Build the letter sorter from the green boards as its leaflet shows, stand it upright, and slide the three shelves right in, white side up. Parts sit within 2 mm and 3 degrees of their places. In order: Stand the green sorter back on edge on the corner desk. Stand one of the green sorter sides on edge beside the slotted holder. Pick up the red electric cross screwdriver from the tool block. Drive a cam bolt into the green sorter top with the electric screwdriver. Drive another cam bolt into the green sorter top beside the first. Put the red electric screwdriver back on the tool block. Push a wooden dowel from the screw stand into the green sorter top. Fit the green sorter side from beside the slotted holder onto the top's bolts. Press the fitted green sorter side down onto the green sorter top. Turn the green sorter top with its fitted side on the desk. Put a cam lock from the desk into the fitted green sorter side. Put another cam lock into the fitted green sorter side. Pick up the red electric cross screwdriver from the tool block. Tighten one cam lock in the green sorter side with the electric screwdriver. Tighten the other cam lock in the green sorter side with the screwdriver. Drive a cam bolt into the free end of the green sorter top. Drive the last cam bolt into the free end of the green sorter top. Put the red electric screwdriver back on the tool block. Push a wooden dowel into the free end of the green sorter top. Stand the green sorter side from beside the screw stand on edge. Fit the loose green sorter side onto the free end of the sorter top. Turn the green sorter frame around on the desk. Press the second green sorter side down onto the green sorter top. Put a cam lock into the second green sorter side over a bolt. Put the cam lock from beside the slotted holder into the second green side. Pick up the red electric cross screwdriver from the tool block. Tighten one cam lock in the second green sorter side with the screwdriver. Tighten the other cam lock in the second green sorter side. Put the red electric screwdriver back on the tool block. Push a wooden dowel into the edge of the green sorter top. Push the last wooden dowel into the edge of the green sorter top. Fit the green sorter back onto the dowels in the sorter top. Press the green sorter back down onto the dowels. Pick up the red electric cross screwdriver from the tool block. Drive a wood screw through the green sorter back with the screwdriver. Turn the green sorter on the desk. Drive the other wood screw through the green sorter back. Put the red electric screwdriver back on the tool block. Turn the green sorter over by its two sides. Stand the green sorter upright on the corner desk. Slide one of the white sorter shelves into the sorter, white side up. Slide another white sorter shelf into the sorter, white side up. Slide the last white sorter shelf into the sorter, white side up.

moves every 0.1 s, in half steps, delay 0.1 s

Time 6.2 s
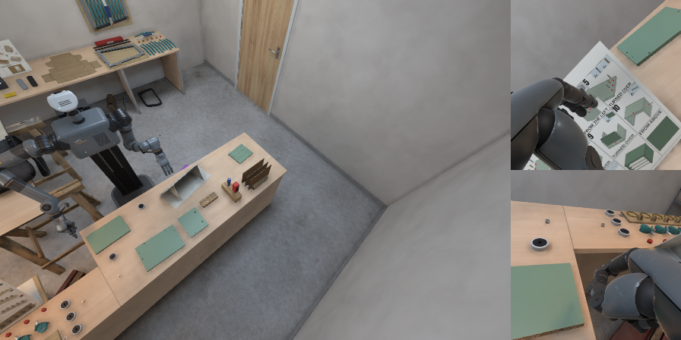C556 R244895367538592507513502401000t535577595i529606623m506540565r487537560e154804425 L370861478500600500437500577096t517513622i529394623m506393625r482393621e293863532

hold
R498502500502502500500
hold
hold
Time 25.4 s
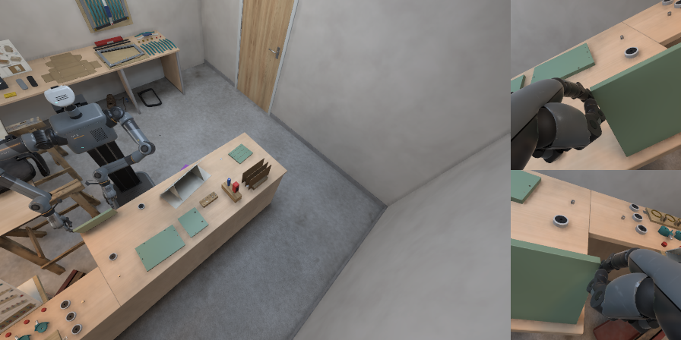C556 R235889373518596520539511409000t535577595i529610621m506540565r487537560e152789424 L282891419484597484429500570000t536423595i530388620m506460565r487462559e344824496

R504498517497492494500 L481502506500508500500
R497498524495492491500 L475502511496508496500
R495498528495492491500 L470504515494510495500i499507502
R493498529495492491500e481506530 L470504517494510495500
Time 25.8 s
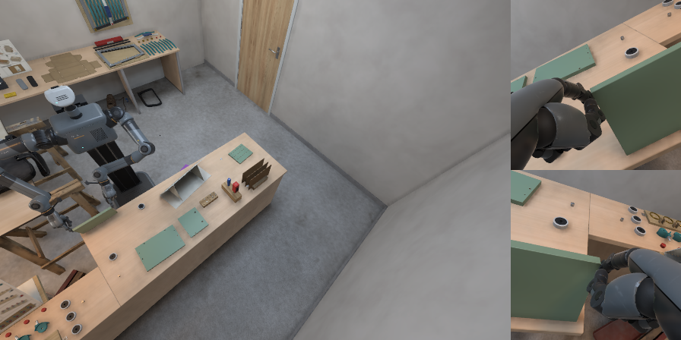C556 R234889375520596518540508409000t535577595i529610621m506540565r487537560e150789427 L281891421486598483429503570000t536423595i529393621m506460565r487462559e343825495

R495498530493492491500i499495502e476512536 L470504515496508496500
R495498528493492491500e476516538 L470504513496508498500
R495498526493492489500e478520540 L470504513494508497500i500504502
R493498523493492491500e480520540 L470502513494508495500
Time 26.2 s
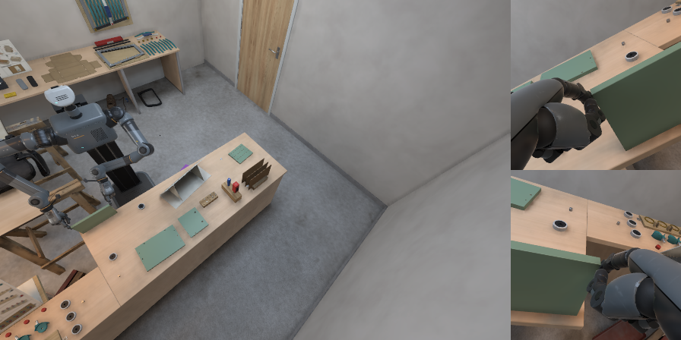C556 R230889379525596513540502408000t535577595i530610621m506540565r487537560e145792434 L277892425491597478429509570000t536423595i529394621m506460565r487462559e341828495

R498498518e487514527 Li500501501
Re497502506
L490500497
Ri499494501 Li500501500
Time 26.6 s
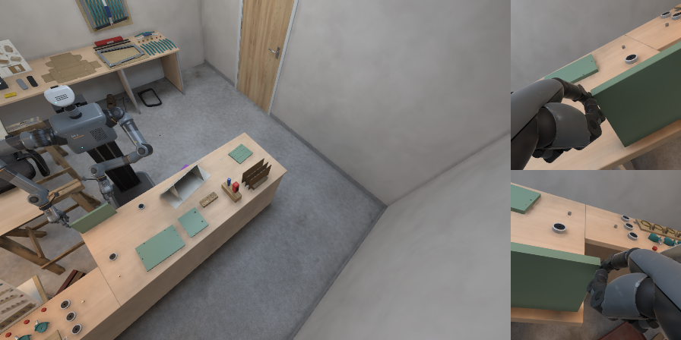C556 R228889381528596510540498408000t535577595i530610621m506540565r487537560e142795440 L275892427494597475429513570000t536423595i529394622m506460565r487462559e339829494

Li500501500
R511494509 L490496497i500499500
R516490504i499493502 L495492491i500498499
R523486496i499494502 L502488484
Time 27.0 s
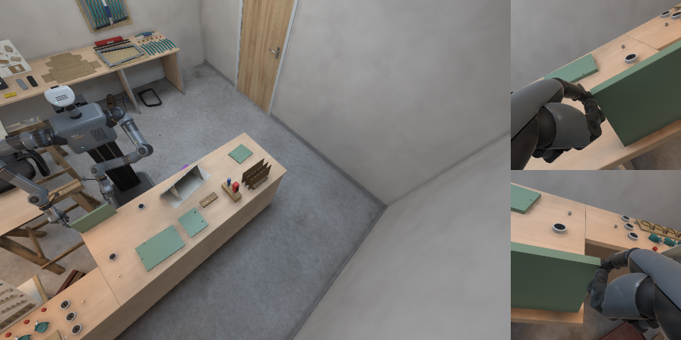C556 R228889381528596510540498408000t535577595i530610620m506540565r487537560e142795440 L275892427494597476429513570000t536423595i529393622m506460565r487462559e339829494

R532490487 L511488475i500498499
R538494480 L518490468i500496499e513478493
R543496476 L520492464i500495499e513476493
R543496476i499494503 L522494462i501495498e513480495
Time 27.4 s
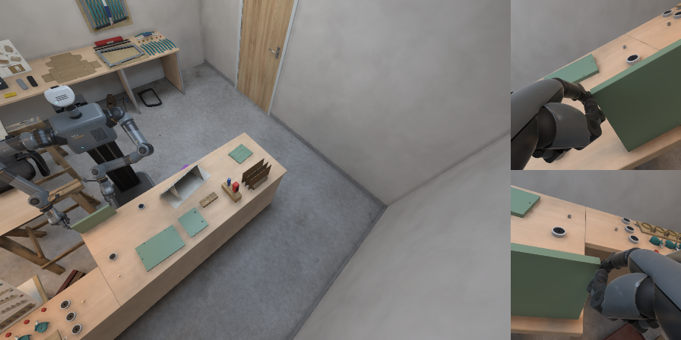C556 R232888377528596510540498408000t535577595i529609620m506540565r487537560e145794435 L279891423493597477430512570000t536423595i529393622m506460565r487462559e341827494

R543494478 L522494464
R541494478 L520492464i500496498
R543496478 L520492464i500497499
R543496478 L522492464
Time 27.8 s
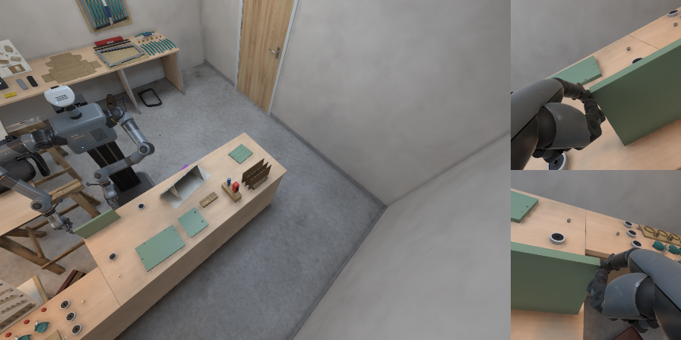C556 R239888370527596510540498408000t535577595i529609621m506540565r487537560e150796428 L286891416493597477429512570000t536423595i530390620m506460565r487462559e343824494

R543496476 L522492462e509480495
R543496476 L520494464i500499500e507480493
R543494478i500495501 L518494464e507484495
R543494478 L520492464e505486494
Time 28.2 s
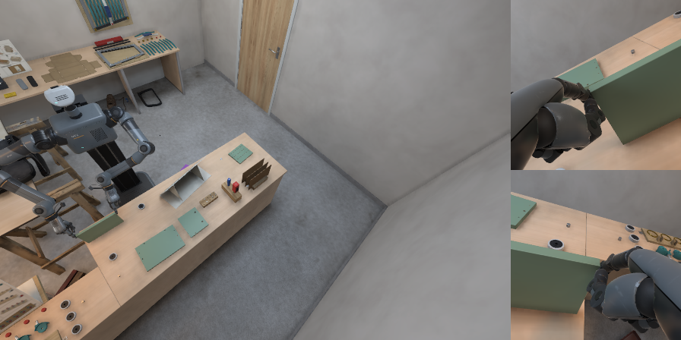C556 R247888362527596510540499408000t535577595i529609621m506540565r487537560e156801421 L294892408493597477429512570000t536423595i530389620m506460565r487462559e345821494

R543496478i500496501 L520492464i500498499e505486494
R543496478 L520492464
R543496476 L520492464
R543494476i500496501 L520492464i500499499
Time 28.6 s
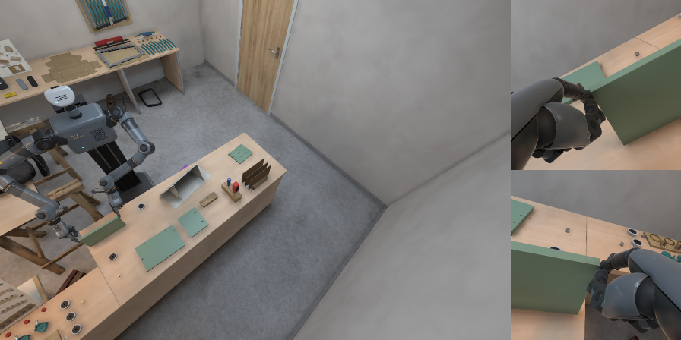C556 R253888355527596510540499408000t535577595i529609621m506540565r487537560e162805416 L300891401493597477429512570000t536423595i530388620m506460565r487462559e346819493

R543496478 L520494464i500500499
R540496480 L518494466i500501500e499486490
R531500489 L509498475
R522506498 L498502486i500501500
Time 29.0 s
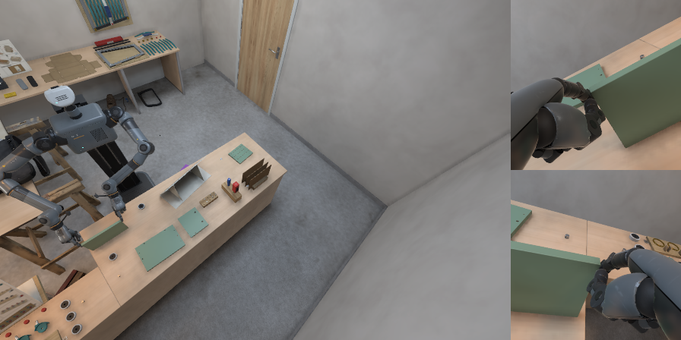C556 R260888349527596510540499408000t535577595i530610620m506540565r487537560e167809413 L307892395493597477429512570000t536423595i530390620m506460565r487462559e345818491

L491500493i500499500
Li500501500
hold
Ri499495502
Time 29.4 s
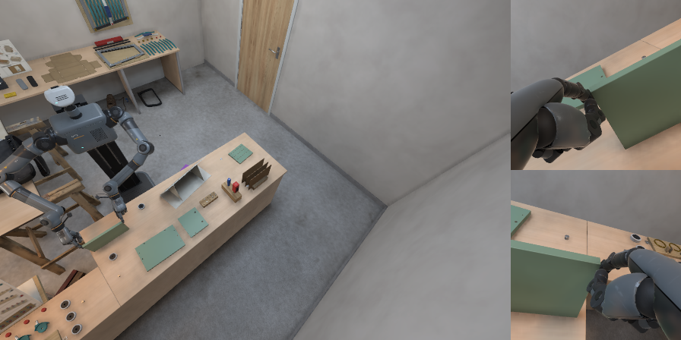C556 R261889348528596510540498408000t535577595i530610620m506540565r487537560e168810413 L308892394493597476429512570000t536423595i530390620m506460565r487462559e345818491

R511498507 Li500501501
R511500507 L488498495i500502501
R511500509 L488500497
Li500501501
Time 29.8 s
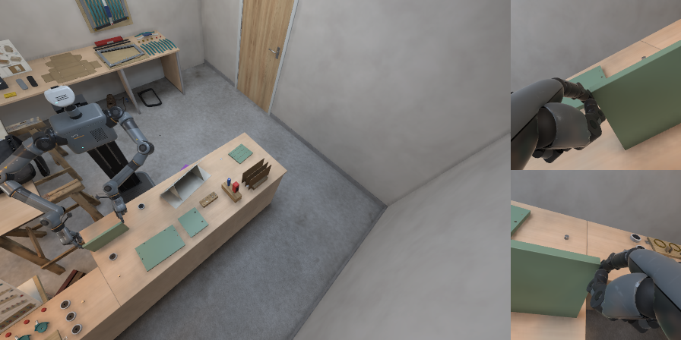C556 R261890348528596510540498408000t535577595i530610621m506540565r487537560e168810413 L308892394494597476430513570000t536423595i530390620m506460565r487462559e345818491

hold
Ri500496502 L488500497
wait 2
R511500509 L488502497
hold
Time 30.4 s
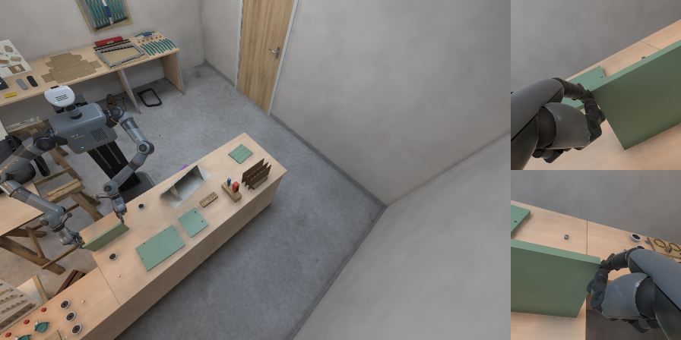C556 R261890348528596510540498408000t535577595i530611621m506540565r487537560e168810413 L308893394494597476430513570000t536423595i530389620m506460565r487462559e345819491

R511500509500492498500 L488502497
Ri500496502
hold
Ri499494502
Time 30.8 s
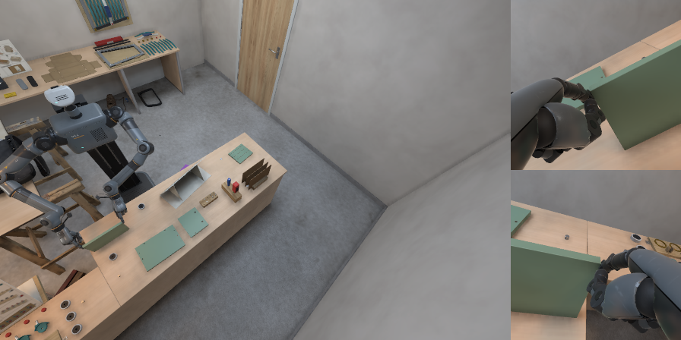C556 R261890348528595510540498408000t535577595i530612621m506540565r487537560e168810413 L308893394494597475430513570000t536423595i530388620m506460565r487462559e345819492

R511500509i499493502 L486502499
R506504515495494493500 L482504502496508498500
R502506520491492491500 L479506508495508493500
R502502518495492493500 L479504506496508496500
R509500513
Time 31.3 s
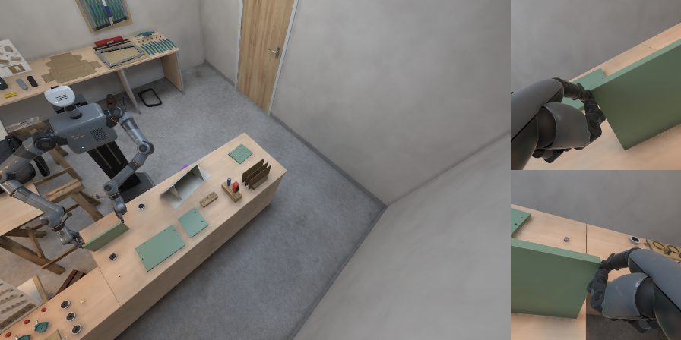C556 R259891349531595507540493409000t535577595i530611621m506540565r487537560e165813416 L307894395497596472430518569000t536423595i530388620m506460565r487462559e344821492

Li500503500
Ri499494501
Li500504501
R507498507 L490500499i500504501
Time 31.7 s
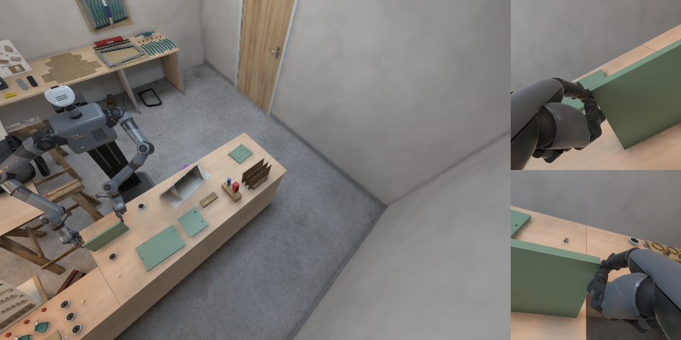C556 R259891349531595506540493409000t535577595i530610621m506540565r487537560e165813416 L306894395497596472430518569000t536423595i530389620m506460565r487462559e344821492

R506498505i499494502 L494500503i500505502
R504498500i500495502 L498500504
R500498498 L501500506
R496500496i500498501 L507500511
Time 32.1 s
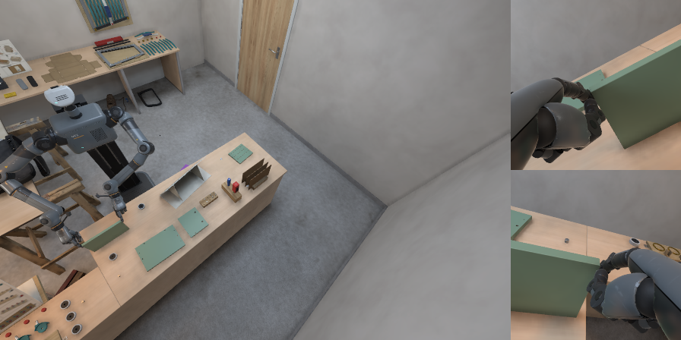C556 R259891349532595507541493409000t535577595i529607621m506540565r487537560e165813416 L306894396497596472431518570000t536423595i529391620m506460565r487462559e345820493

R493500493 L513494513
R491496491i500501500 L515474514i500498500e521478510
R491490491i500504499 L511452511i500497499e525468509
R493480493 L511434511e529462511
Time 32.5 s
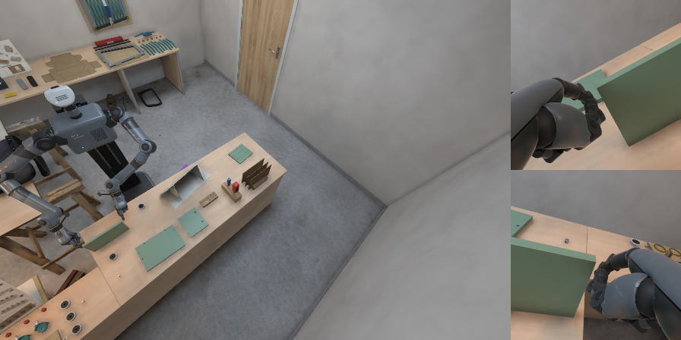C556 R258891348532594507543493410000t535577595i529606622m506540565r487537560e165811415 L309891399496596472432518572000t536423595i529393621m506460565r487462559e348818495

R496472496i500503499 L516428518e532460518
R496462496 L535448546500498502500i500499500e543468545
R496456498 L554478574500498504500e552476574
R496452498 L565494591500498504500e554478594
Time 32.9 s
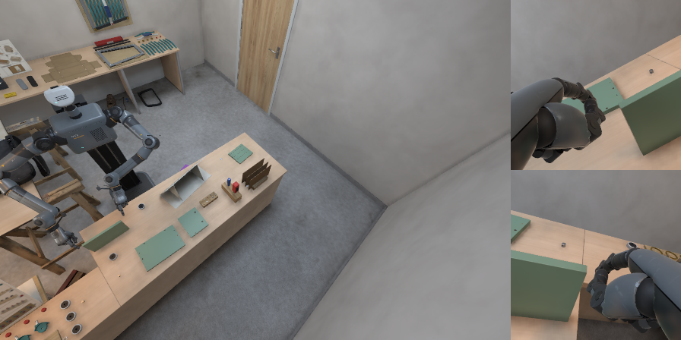C556 R256885346532594507543493410000t535577595i529609621m506540565r487537560e164806414 L313878404495596472432517571000t536423595i530390620m506460565r487462559e356810501

R496450496 L566498596499498506500e547476602
R496448496 L566500596499498506500e539472607
R496446496 L566500596499498506500e530464612
R498442500 L566500596499498506500e520460615
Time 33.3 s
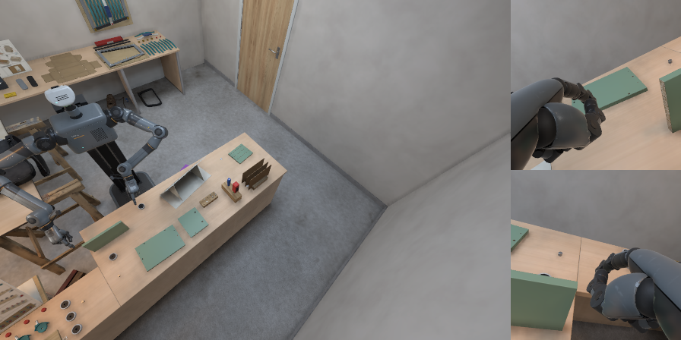C556 R256874345532594507543492410000t535577595i529610621m506540565r487537560e163796414 L327877425492595471430516570000t536423595i530390621m506460565r487462559e366805523

R500436500 L566498596500498504500e508458612
R500434500 L568498596502498504500
R500434500 L568498596501498506500
R500440500 L566498594499498506500
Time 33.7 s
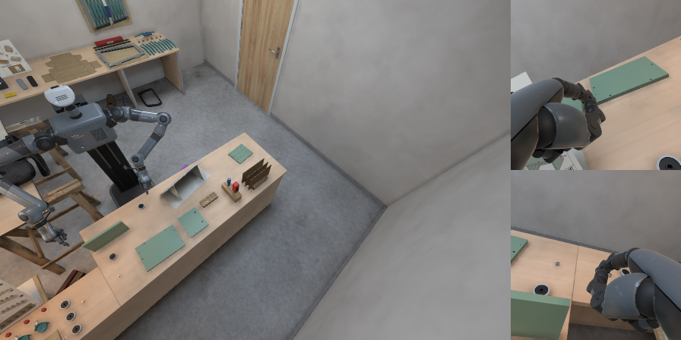C556 R255859345532595507543492410000t535577595i529610621m506540565r487537560e162782415 L343876449489595470428513569000t536423595i530390621m506460565r487462559e367793555

R500446500 L564498593499498506500
R500456500 L559500587500498504500
R500466500 L554500576500498504500
R500476498 L542500557502498504500
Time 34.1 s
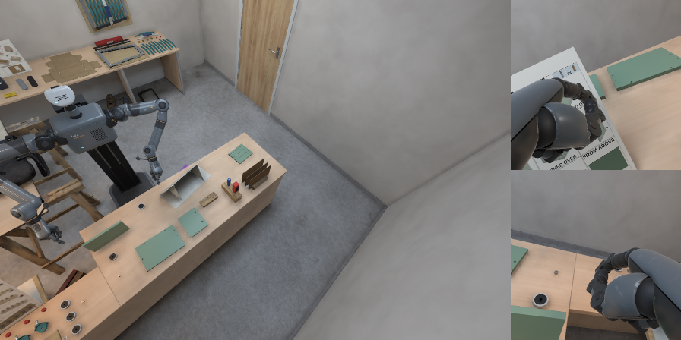C556 R255848345532594507543492410000t535577595i529610621m506540565r487537560e161776416 L355875466486594469427511567000t536423595i530390621m506460565r487462559e362784570

R500484498 L526500537
R500492500 L512500517
R500498500
hold
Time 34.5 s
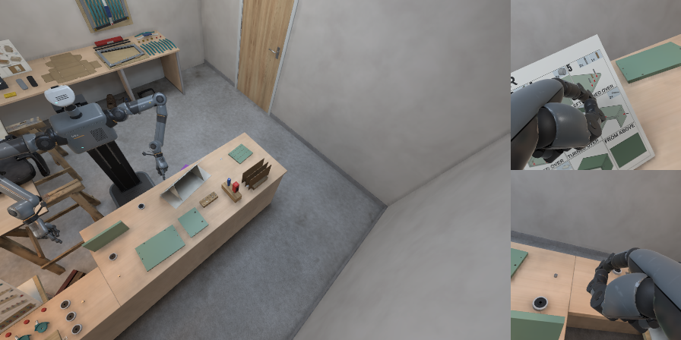C556 R255844345532594507543493410000t535577595i529610621m506540565r487537560e161774417 L361875476484594470426509567000t536423595i530390621m506460565r487462559e357778576

hold
hold
B495500500
B487500500
B478500500
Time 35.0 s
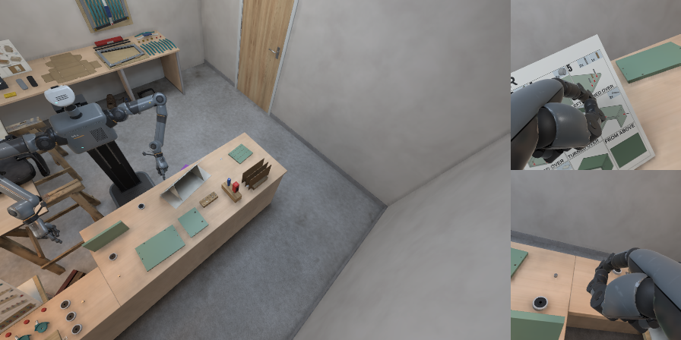C556 R255845345532595508543493410000t535577595i529610621m506540565r487537560e161774418 L361876476484594470426509567000t536423595i530390621m506460565r487462559e357778577

B470500500
B462500499
L498498504 B454500499
B447500499
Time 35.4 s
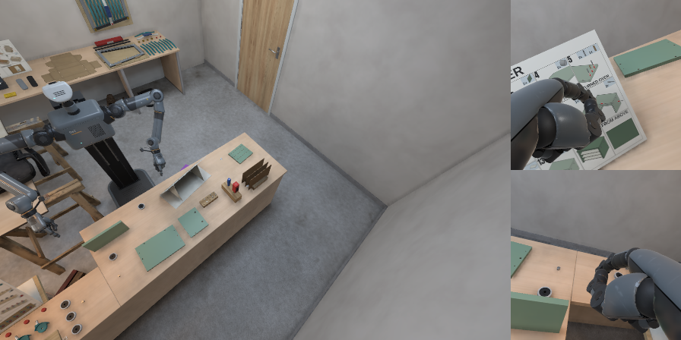C556 R247845355532595508543493410000t535577595i529610621m506540565r487537560e153774427 L353875485484594470426509567000t536423595i530390621m506460565r487462559e349778587

B443500499
B438500499
B434500500
B432500500
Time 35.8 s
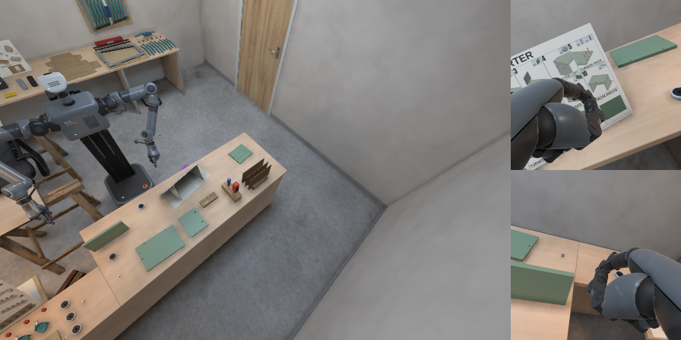C556 R228845377532595507543493410000t535577595i529610621m506540565r487537560e132774453 L335876507484594470426509567000t536423595i530390621m506460565r487462559e328778611

B431500500
B432500499
B434500499
B436500499
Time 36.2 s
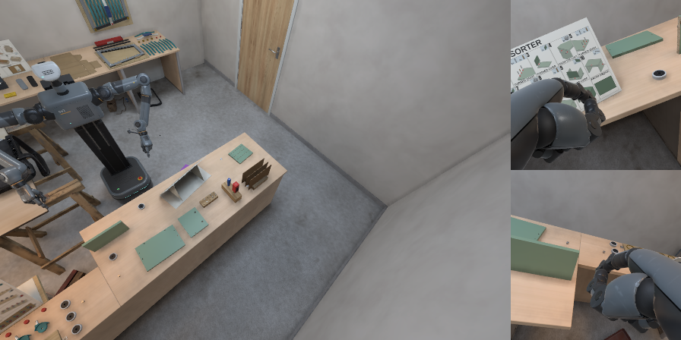C556 R211844398532594507542492410000t535577595i529610621m506540565r487537560e117774470 L317875528485594470426510567000t536423595i530390621m506460565r487462559e314778629

B439500500
B445500500
B451500500
B458500500
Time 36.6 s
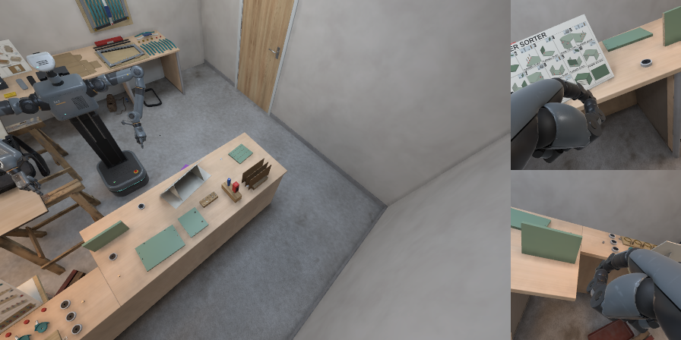C556 R192844421532594507542492410000t535577595i529610621m506540565r487537560e097774495 L298875551485594470426510567000t536423595i530390621m506460565r487462559e294778653

B466500500
B474500500
B483500499
B492500500
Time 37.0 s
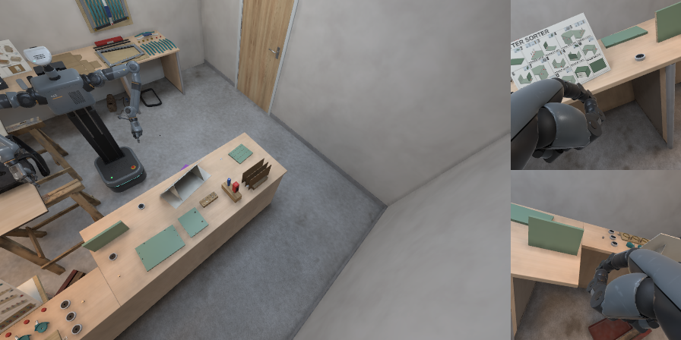C556 R183844432532594507542492410000t535577595i529610621m506540565r487537560e089774504 L290875561485594470426510567000t536423595i530390621m506460565r487462559e286778662

B498500504
B500500512
B500500523
R502498502 L502500504 B500500534
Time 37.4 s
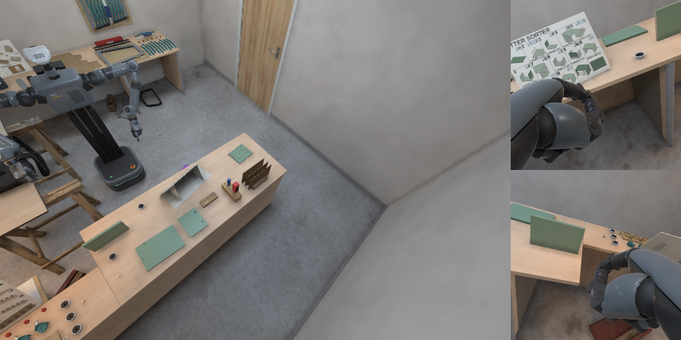C556 R186845432532594508544493410000t535577595i529610621m506540565r487537560e092774502 L290876564485594470425509566000t536423595i530390621m506460565r487462559e284778666

B500500544
B500500553
R504500500 B500500560
B500500565
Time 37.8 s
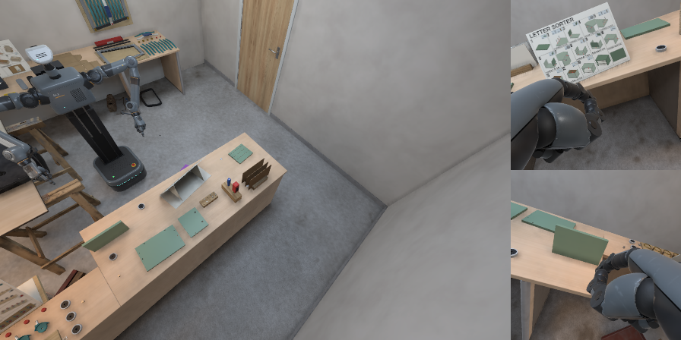C556 R210844437530594512556493418000t535577595i529610621m506540565r487537560e109774492 L295875582490594468417509555000t536423595i530390621m506460565r487462559e273778684

R502500500 B501500571
L500498502 B501500576
L500500504 B500500579
B499500579
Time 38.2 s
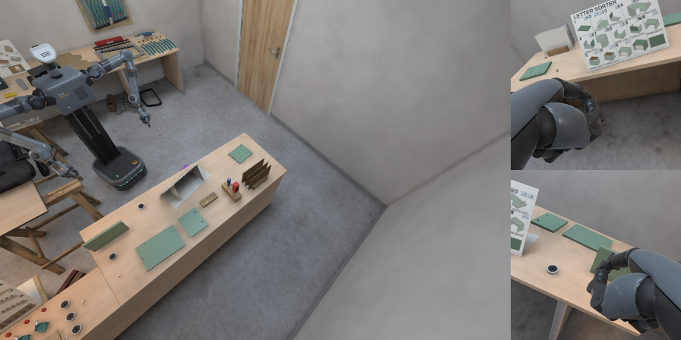C556 R242845448528594518571493430000t535577595i529610621m506540565r487537560e129775483 L297875606496594466408509538000t536423595i530390621m506460565r487462559e259778700

B500500580
B500500578
L500500498500498500500 B500500575
B500500570
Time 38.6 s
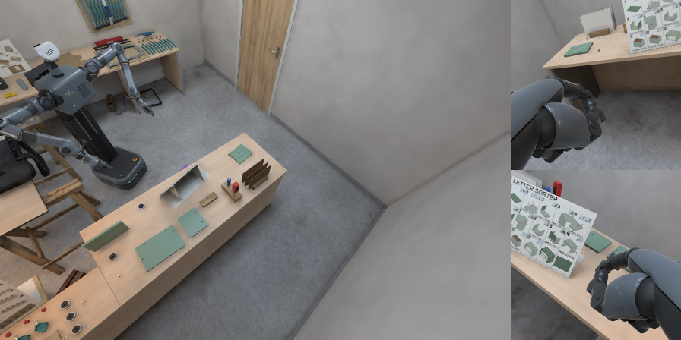C556 R278844470522595524586493449000t535577595i529610621m506540565r487537560e159775477 L293875638504594466402509515000t536423595i530390621m506460565r487462559e234778719

B500500564
B500500557
B500500548
R498500498 B500500539
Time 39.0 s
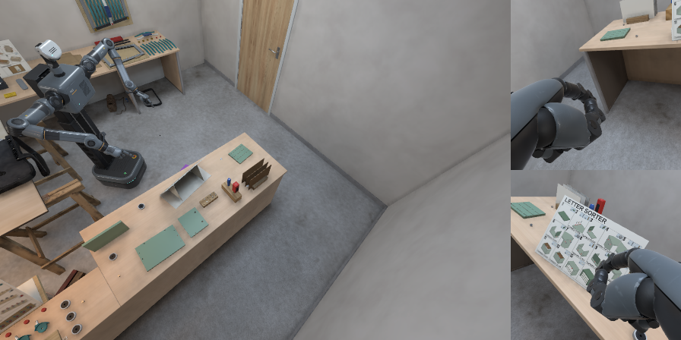C556 R302844495517595528594493467000t535577595i529610621m506540565r487537560e185775478 L285876662511594468401509494000t536423595i530390621m506460565r487462559e210778729

L500498498 B500500530
B500500520
R498500498 L500500498500502500500 B500500510
R498500496 L500500498 B502500502
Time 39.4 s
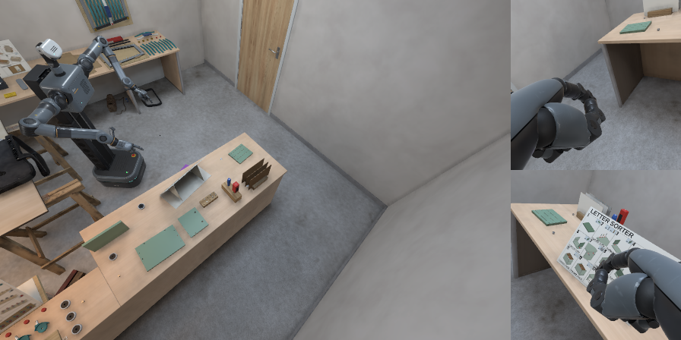C556 R313844509514595529597493476000t535577595i529610621m506540565r487537560e198774480 L278875673514594469402509484000t536423595i530390621m506460565r487462559e197778733

B506500499
L502500498 B512500499
B517500499
B523500500
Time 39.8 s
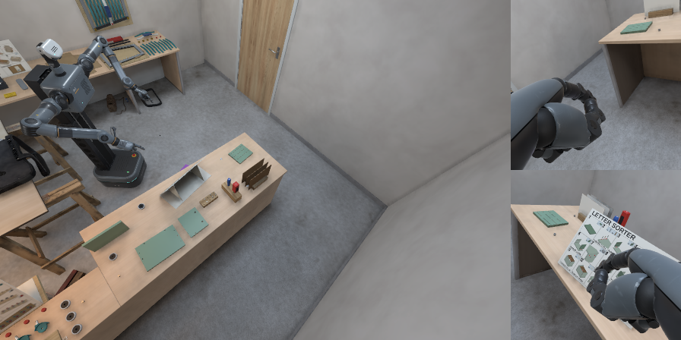C556 R316844508515594529597492476000t535577595i529610621m506540565r487537560e202774480 L282875672514594469402510485000t536423595i530390621m506460565r487462559e202778733

B528500500
B533500500
B538500500
B542500501
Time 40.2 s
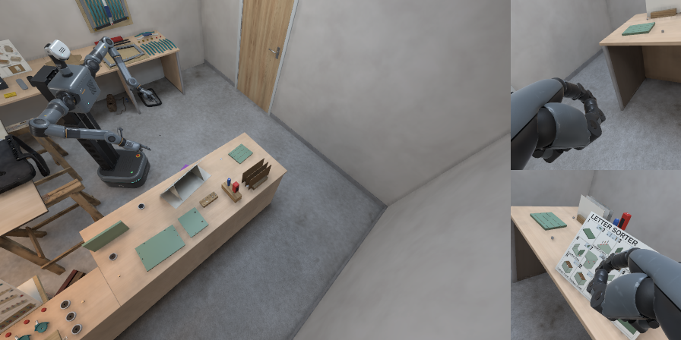C556 R329844508515594529597492476000t535577595i529610621m506540565r487537560e216774481 L295875673514594469402510485000t536423595i530390621m506460565r487462559e217778733

B547500501
B552500501
B555500500
B558500500
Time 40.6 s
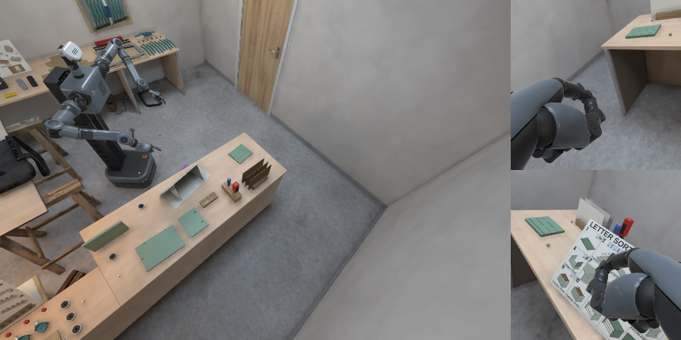C556 R351844509515594529597492476000t535577595i529610621m506540565r487537560e239774481 L316875673514594469402510485000t536423595i530390621m506460565r487462559e239778733

B561500500
B565500500
B567500501
B569500501
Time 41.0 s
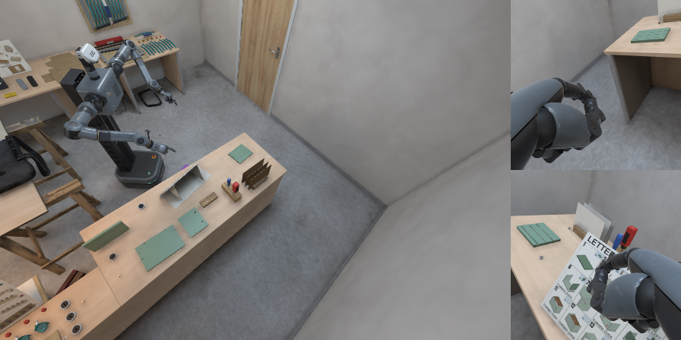C556 R378844509514594529597492476000t535577595i529610621m506540565r487537560e267774481 L344875673514594469402509485000t536423595i530390621m506460565r487462559e267778734

B571500501
R500500500 B572500500
B573500500
B573500500
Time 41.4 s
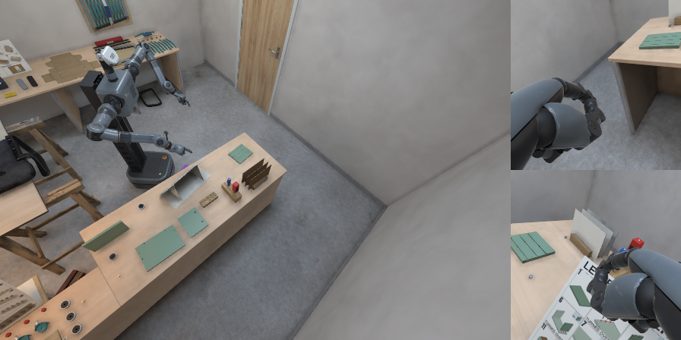C556 R410844510514594529597493477000t535577595i529610621m506540565r487537560e299774482 L375875674514594469402509485000t536423595i530390621m506460565r487462559e298778734

B573500501
B573500501
B573500500
B571500500
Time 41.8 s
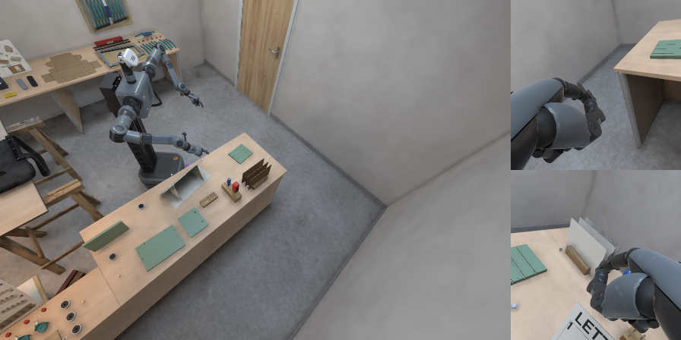C556 R439844510514594529597493477000t535577595i529610621m506540565r487537560e324774482 L404875674514594469402509484000t536423595i530390621m506460565r487462559e322778735

B569500500
B566500501
B565500500
B561500500
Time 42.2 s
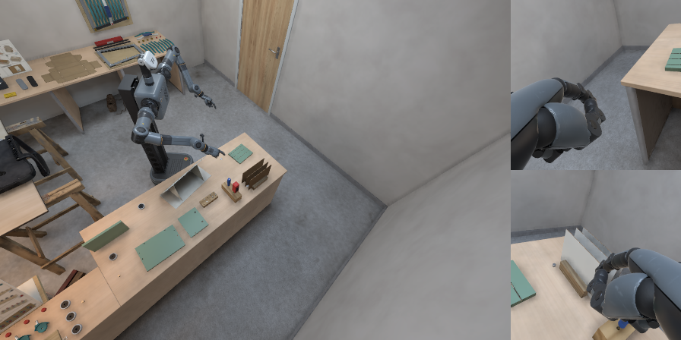C556 R470845511514595529597493477000t535577595i529610621m506540565r487537560e354774482 L435876675514594469402509484000t536423595i530390621m506460565r487462559e353778735

B558500500
B555500501
B551500501
B547500500
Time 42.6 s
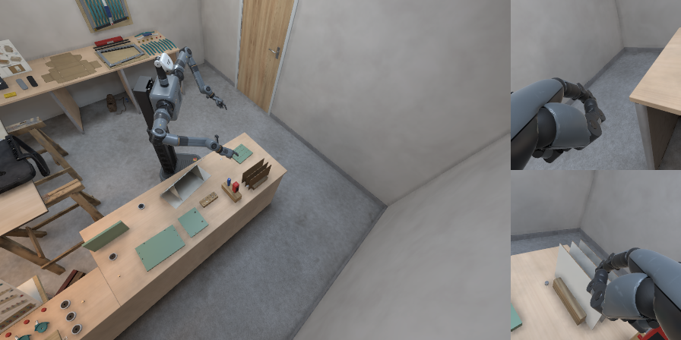C556 R499845511514595529597493477000t535577595i529610621m506540565r487537560e386774483 L463876676514594469402509484000t536423595i530390621m506460565r487462559e384778736

B542500500
B537500500
B532500500
B528500500
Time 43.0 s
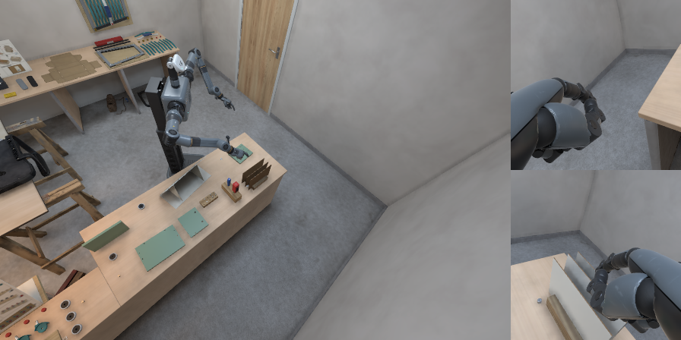C556 R517845512514595529597493477000t535577595i529610621m506540565r487537560e403774483 L481876676514594469402509484000t536423595i530390621m506460565r487462559e401778736

B523500500
B517500500
B512500500
B506500500
